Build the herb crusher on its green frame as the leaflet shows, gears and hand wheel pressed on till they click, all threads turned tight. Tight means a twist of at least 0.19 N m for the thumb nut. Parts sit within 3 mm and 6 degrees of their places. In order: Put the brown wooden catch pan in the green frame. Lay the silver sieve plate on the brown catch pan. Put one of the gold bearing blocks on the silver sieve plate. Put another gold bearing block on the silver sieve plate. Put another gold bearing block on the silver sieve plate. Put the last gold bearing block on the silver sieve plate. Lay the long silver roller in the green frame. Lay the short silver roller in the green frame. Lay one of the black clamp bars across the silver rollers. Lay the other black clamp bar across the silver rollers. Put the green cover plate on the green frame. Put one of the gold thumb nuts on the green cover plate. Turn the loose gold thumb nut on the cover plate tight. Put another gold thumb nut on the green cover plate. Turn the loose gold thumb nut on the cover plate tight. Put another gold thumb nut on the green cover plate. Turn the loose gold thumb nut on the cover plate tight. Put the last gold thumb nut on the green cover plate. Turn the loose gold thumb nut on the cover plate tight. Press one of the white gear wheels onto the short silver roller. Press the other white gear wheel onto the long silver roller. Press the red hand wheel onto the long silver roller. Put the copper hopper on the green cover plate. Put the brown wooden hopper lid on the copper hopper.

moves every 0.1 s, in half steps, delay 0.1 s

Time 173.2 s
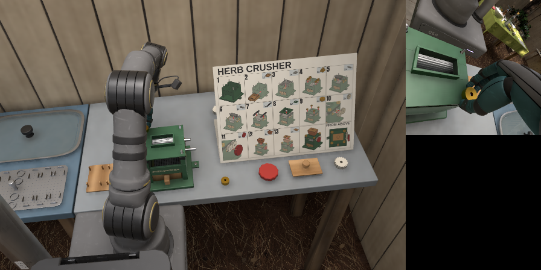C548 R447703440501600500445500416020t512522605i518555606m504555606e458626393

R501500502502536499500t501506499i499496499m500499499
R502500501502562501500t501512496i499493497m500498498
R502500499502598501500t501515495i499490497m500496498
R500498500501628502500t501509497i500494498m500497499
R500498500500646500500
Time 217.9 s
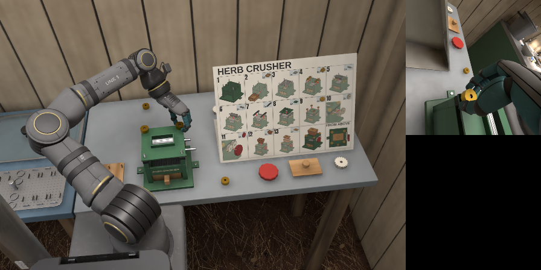C548 R473703443500600499583500444022t512520605i518554605m504555605e404654393

R498496499500374500500t500497499i500505500m500504500
R498496499500362500500t500497499i500505500m500504500
R498498499500356500500t501499500i500505501
R498498501500356500500
R498498501500358500500m500501500
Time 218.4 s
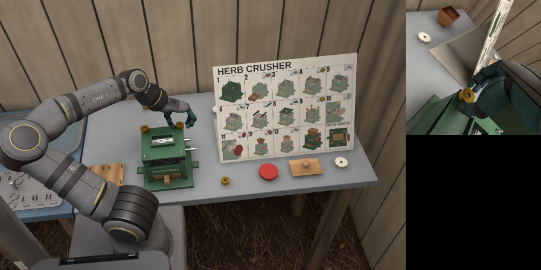C548 R473703443500600499594500533031t512517604i518560605m504560605e405637370

R498498501502364499500
R498502501502372499500e692390429
R500508500500382500500e680426452
R504512499498392499500e648456478
R504510499498396499500
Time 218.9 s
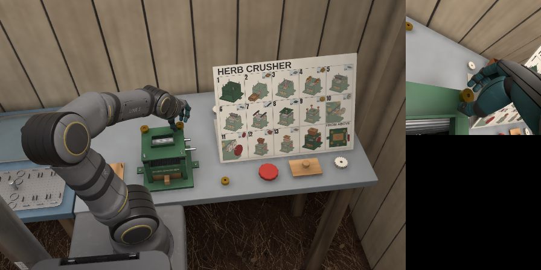C548 R472702443500600500533500594031t513517605i518561606m504560605e439616356

R504506499498388501500
R502502501500376500500
R502498501502364501500
R503496503502358501500
R504498501502356501500
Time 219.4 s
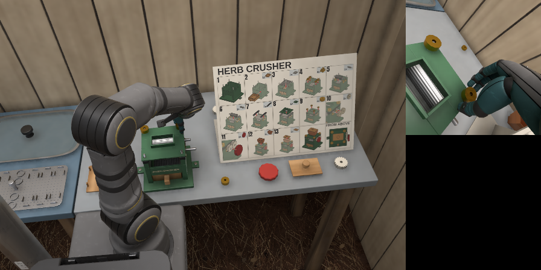C548 R472703443500600499441501580031t513517605i518561606m504560605e456615364

R504498501501356502500
R506500498501356502500
R504500499500358500500
R504500499500358500500
R504500501500360500500
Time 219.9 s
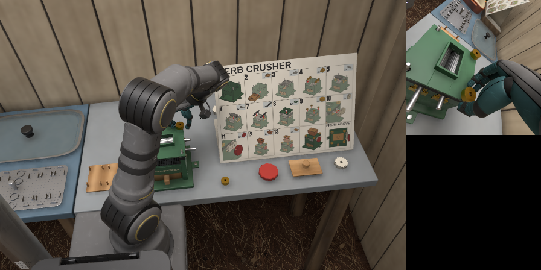C548 R473703443500600500400500502031t513517605i518561606m504560605e471622381

R502498501498376501500
R502498501498398501500
R501498502498434499500
R501500502499466498500
hold
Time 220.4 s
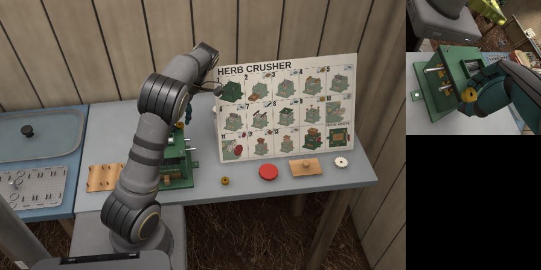C548 R473703443500600499420500440031t513517605i518561606m504560605e474628391

R500500500
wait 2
Rt500506500i500494500m500496501
hold
R500500500t500506500i500494500m500496501
Rt500505500i500497500m500494500
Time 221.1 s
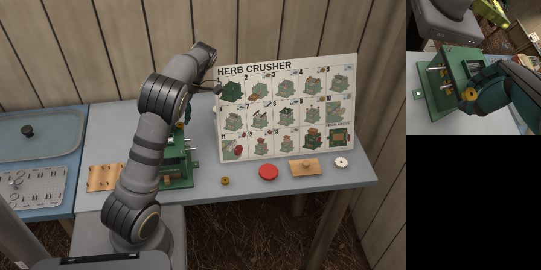C548 R473703443500600500421500439022t513522605i518556606m504557606e474628391

Rt500505500i500499500m500494500
Rt500503499i500495499m500498499
Rt501511497i499490497m500496498
Rt501515495i499487496m500495497
R501500502500514500500m500494497
R501500502500540500500t502516495i499488496m500493497
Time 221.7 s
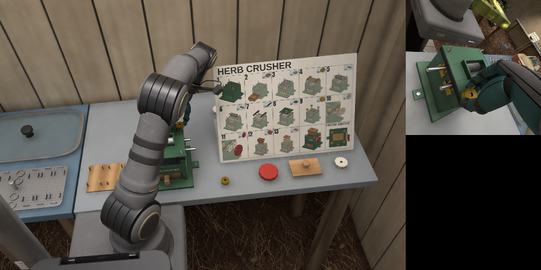C548 R473703443500600500420500440017t512525604i518554606m503555605e474628391

R500500500500574500500
R500500500500606500500t502518494i499486496m501492498
R500500500500626500500t502520493i499485495m501492497
R501498502502638499500t502521492i499484494m501492497
R501500502502640499500
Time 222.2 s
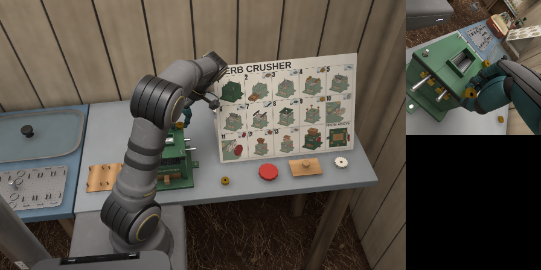C548 R473703442500600499400501505016t513525604i518553606m503555605e471622381

R501498502502642499500
R501498504500642500500
R501498504500642500500
R503500503500640500500
R503500503502640499500
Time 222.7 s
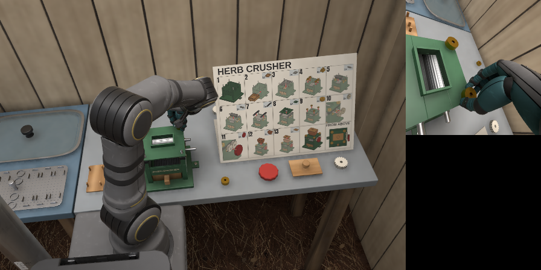C548 R472703443500600499451501587016t513525604i519553605m503554605e456615364

R505498503502632499500e421498440
R505498503502622499500
R505496503502610499500
R503494503502608499500e367528511
R505496503502610499500
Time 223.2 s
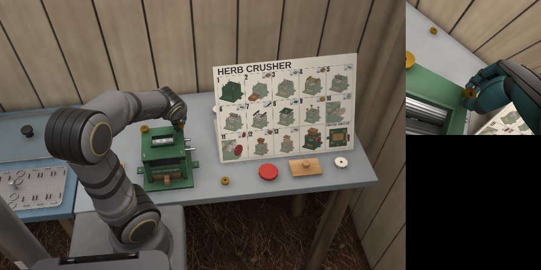C548 R472703443499600500534501594016t513525604i519553606m503554605e439616356

R505498503499618498500
R505500503499626498500
R507500502498634499500
R506500500500640500500
R506500498500640500500
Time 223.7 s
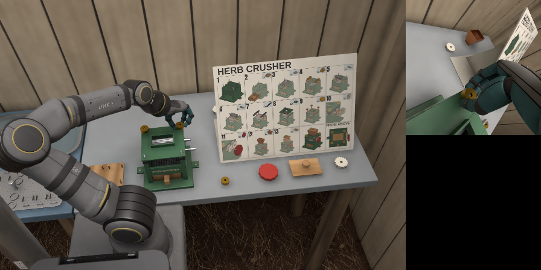C548 R472703444500600500594500534016t510524604i519552605m503554605e403639371

R506500498500632500500
R504500499498618501500t508523492i498487495m500495498
R504498499498604501500
R501498498498592501500t514523492i498489496
R501498498500578500500
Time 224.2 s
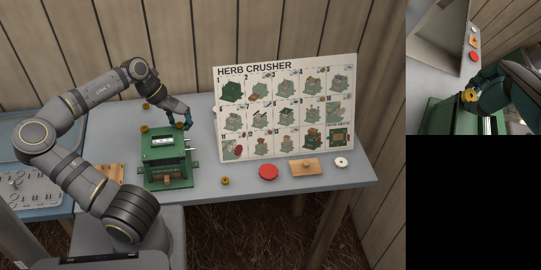C548 R473704444501600500589499454016t504524603i518550605m503553605e402655390

R501498498500560500500t517524492
R499496496499538502500
R499496496499518502500
hold
hold
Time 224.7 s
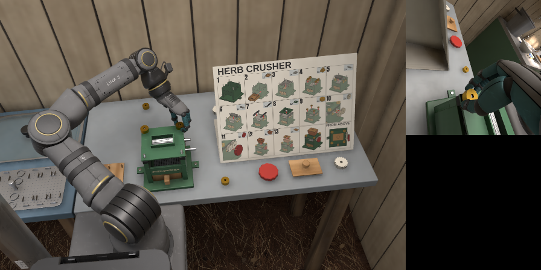C548 R473704444501600499574499432016t509523604i518549604m503554605e405658397

R499498496t510521493i499492497
R499496496501498502500t504509498i499497499m500498499
R499480496501478502500t500499500i500501500m500501500
R497462497501452502500t500499500
R497458497501414502500t501499500i500502500m500502500
R498464499501386502500t500499500i500502500m500503500
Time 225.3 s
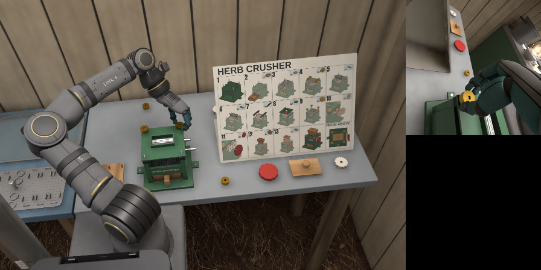C548 R473700443500600500586500450020t509521605i518551605m503555605e403654391

R498478501500366500500t501496499i500508500m500506500
R498486501500360500500t502491500i500513501m500511501
R498488501500356500500t503487500i500517501m500515501
R500488500500356500500t502490500i500513500m500511500
R500488500500356500500i500508500
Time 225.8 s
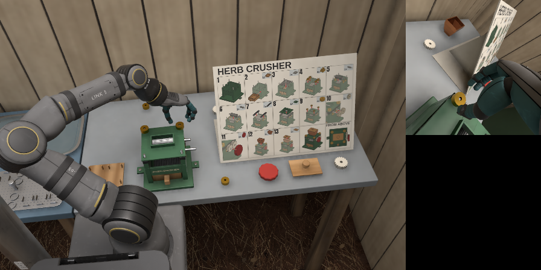C548 R473696443499600500585501552049t512509604i518569605m503571605e407633366

R501490502502358499500t501498500
R495500510500360500500
R489512524499364498500
R471530555498366499500
R449542587499372498500
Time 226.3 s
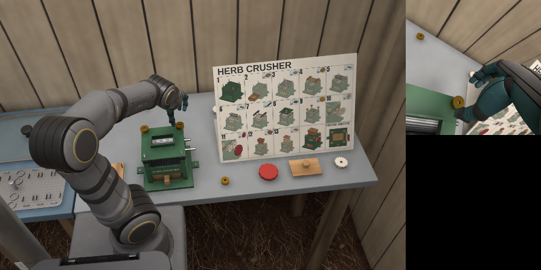C548 R470697448500600499504501600051t513507604i518571605m503571605e444615355

R428552616502388499500
R415558632502406499500
R408562639502422501500e594556651
R405562642502430501500
R405560643503434503500
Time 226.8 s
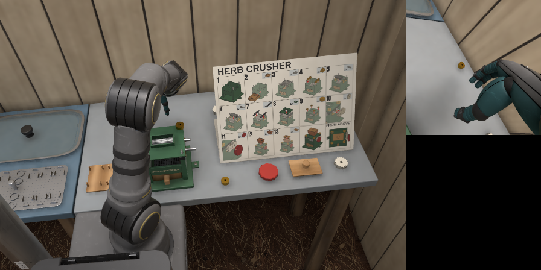C548 R455708471501600498448502586051t513507604i518571605m503572605e466622384

R407560641503436503500
R415556628502442501500
R429548609502450501500
R451530573502468501500
R475512541
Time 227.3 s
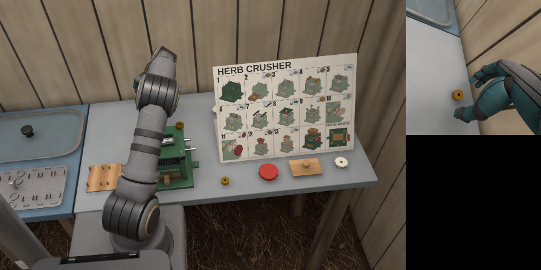C548 R438721497501600498419502558051t513507604i518571605m503572605e467645410

hold
hold
R501494502502500501500
hold
hold
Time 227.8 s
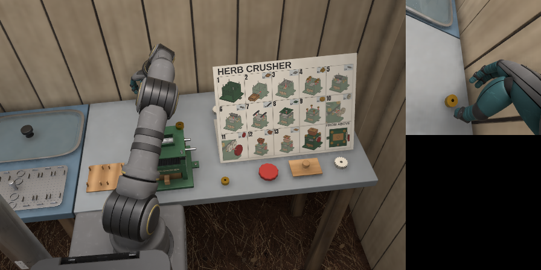C548 R437720498500600500418500557051t513507604i518571605m503572605e467648412

R502498499
hold
R502510499t500506500i500495500m501495500
R500532500
R498554501m500495500
R498566501t500504500i500495500m500495500
R500562500t500504500i500495500m500495500
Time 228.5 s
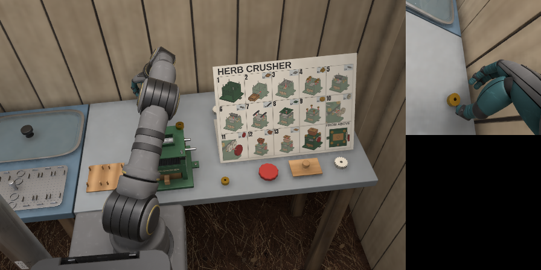C548 R437726498500600500418500557041t513513604i518566605m504567605e467651413

R500552500t500504500i500495500m500495500
R502536499t500504500i500494500m500495500
R500520500t500504500i500494500m500495500
Rt500504500i500494500m500495500
Rt500504500i500494500m500495500
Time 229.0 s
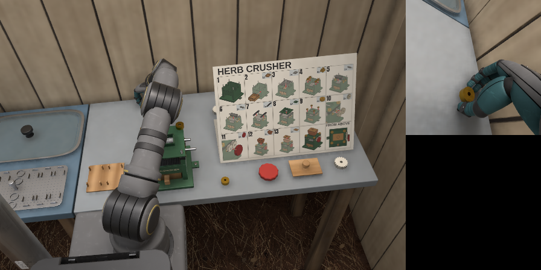C548 R437734498500600500418500557027t513519605i518557606m504558605e468654415

Rt500504500i500494500m500495500
Rt500505500i500494500m500495500
Rt499500500i500499500m500495500
Rm500495500
Rm500495500
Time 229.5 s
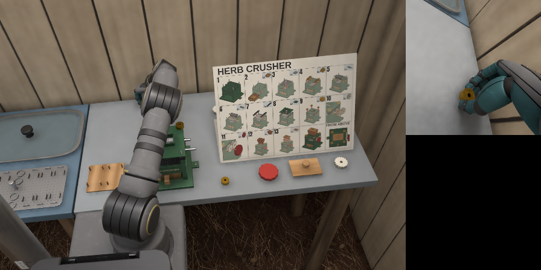C548 R437734498500600500418500557020t512520605i518553606m504552605e468654415

Rt501508498i499493498m500500499
R502496499t501513497i499491497m500499498
R502470499i499492498m500500499
R500438500t501512497i499492498m500498499
R500414500t502513497i499491497m500497499
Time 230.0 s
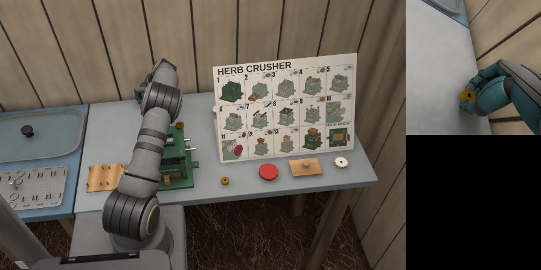C548 R437731498500600500418500557018t512522604i518552606m503552605e468652414

R499410498i500490497
R500434500t502513497i500489497
R500462500
R500486500500500500500t502514497
Ri499489496
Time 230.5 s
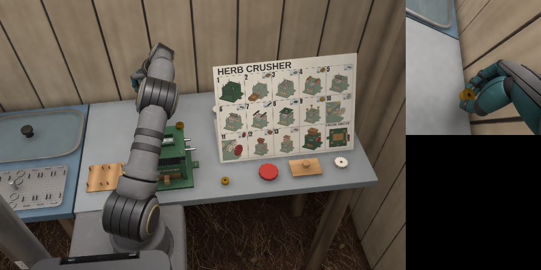C548 R437719498500600500418500557017t512522604i518552606m503551605e466647411

hold
Rt502514496i499488496m500496499
Rt503515496i499488496 B497500500
B485501500
Rt503516495 B469501499
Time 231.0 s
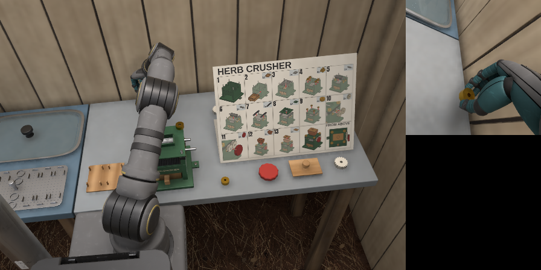C548 R437719497500600500418500557017t512522605i519552606m503551605e467647409

B455501499
Ri498487495 B449501499
B451502499
Rt503517495m501496498 B462502499
B479501500
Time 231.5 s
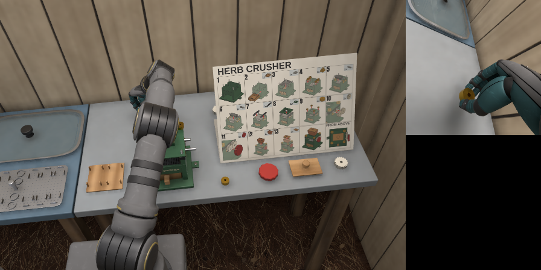C548 R438718472500600500418500558017t513522604i517552606m503550605e468647387

hold
hold
hold
hold
hold
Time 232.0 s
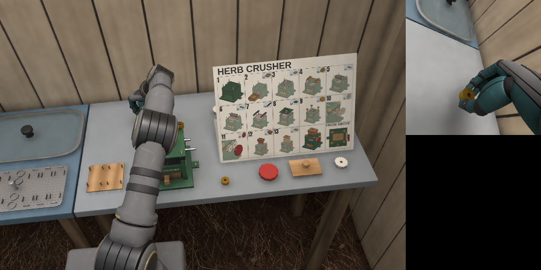C548 R438719471500600500418500558017t513522604i517552606m504550605e468647385

Rt501517495m500497499
hold
hold
R504466484500490500500
R507434467500476500500
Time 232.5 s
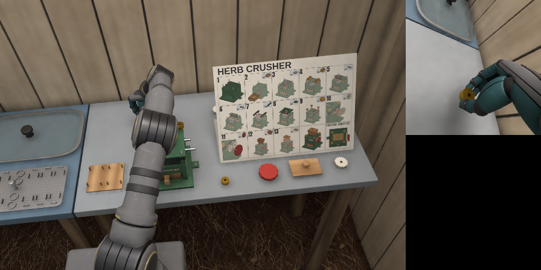C548 R438718471500600500418500557017t512522604i517552606m503550605e468647385

R514408435500452500500
R519404406500432500500
R525410384498414501500
R527418368498404501500
R528432358496396501500
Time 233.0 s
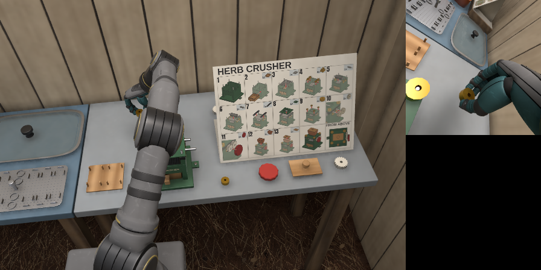C548 R442700453500600501401500515017t512522604i517552606m503550605e472637376

R528444353496392501500
R529460349496388499500
R528478353496390499500
R525506375496406499500
R519530404496430501500
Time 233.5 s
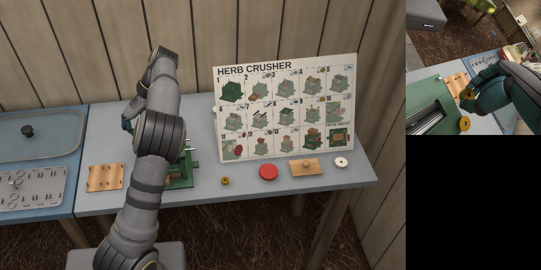C548 R447693424500600500417501444017t512522604i517552606m503550605e473628365

R512532442496458501500
hold
hold
hold
hold
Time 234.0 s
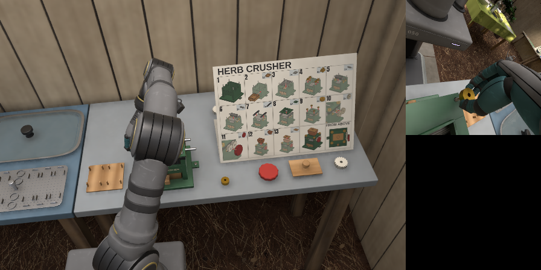C548 R448697417500600499429499430017t512522604i517552606m503550605e473627364

R502508499498498499500
R502516499495498497500
R502522501
R502520501496500499500
R502518501
R500516500
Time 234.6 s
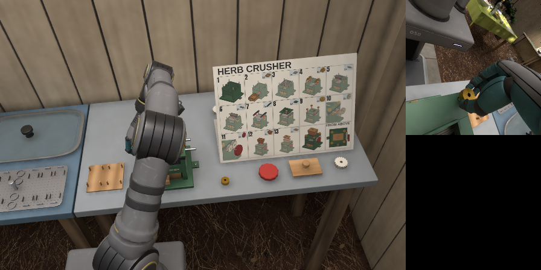C548 R449701416501600496430498429017t512522604i517552606m503550605e474629366

R500514500
R500510500
hold
hold
R501504502502528499500
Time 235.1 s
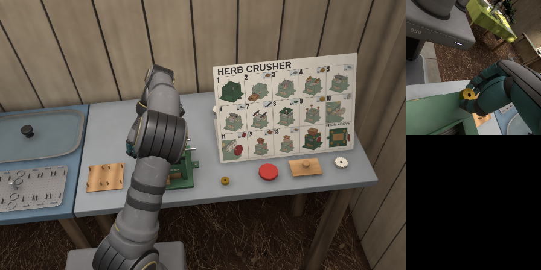C548 R449702416501600496429498429016t512522604i517552606m503550605e474630367

R501504502502558499500
R501504502502598499500
R501502502501626502500
R501502504501646502500
R501502504501654502500
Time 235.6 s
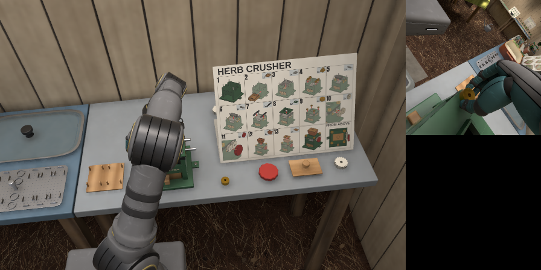C548 R448702417499600497401498485017t512522604i517552606m503550605e472622355

R502502506500656500500
R504502505500656500500
R504502505500656500500
R505504503502656499500
R505502503502652499500e371508412
